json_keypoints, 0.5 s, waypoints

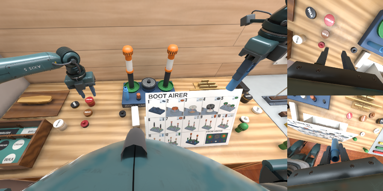R 383 -340 378, 0 0 -100, 43 -90 0, 25. L 501 251 183, 0 1 -100, 20 -98 -1, 42. Base. Head -3 49. Camera 107 -4 615, 65 -4 -76, -6 -100 0
{"right": {"points": [382.5, -340.9, 497.8, 373.0, -319.9, 377.9, 392.6, -360.7, 377.7]}, "left": {"points": [501.0, 249.9, 303.3, 507.3, 220.5, 183.1, 495.1, 281.1, 183.5]}, "base": [0.0, 0.0, 0.000], "head": [-0.059, 0.860]}

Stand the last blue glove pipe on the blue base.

{"right": {"points": [484.7, -281.7, 517.6, 482.6, -261.0, 397.7, 488.1, -301.0, 397.5]}, "left": {"points": [462.9, 352.3, 295.0, 468.8, 323.1, 174.7, 456.6, 383.7, 175.3]}, "base": [0.0, -0.2, 0.000], "head": [-0.060, 0.859]}
